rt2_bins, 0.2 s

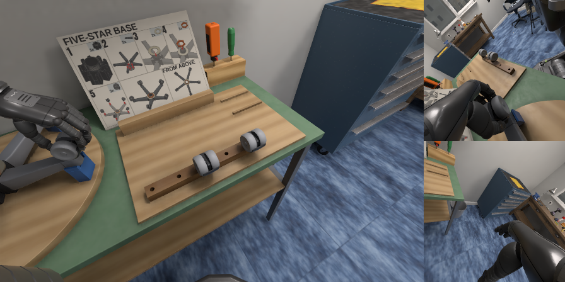R 327 -359 255, 1 0 -100, 100 0 1, 96, tips 15 -12 123, 21 106 124, 4 106 125, -13 107 122, -28 104 102. L 281 457 137, -3 2 -100, -50 87 3, 47, tips 15 -14 124, 21 -76 125, 5 -76 125, -12 -74 121, -28 -84 110. Base. Head 22 39. Camera 159 33 432, 60 29 -74, 37 -93 -6

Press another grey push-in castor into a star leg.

0 128 128 128 128 128 128 0 128 128 128 128 128 128 128 128 128 128 128 128 128 128 128 128 128 129 128 128 128 169 128 128 128 128 128 128 128 128 128 128 128 128 128 128 128 128 128 128 128 128
